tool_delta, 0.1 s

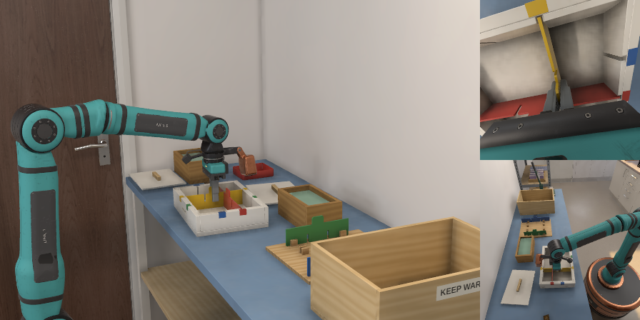R -99 653 2052, 0 100 0, -31 0 95, 4. Base. Camera 703, -1 25 97, 100 3 0

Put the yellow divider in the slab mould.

R500500501500500500519 B500500500
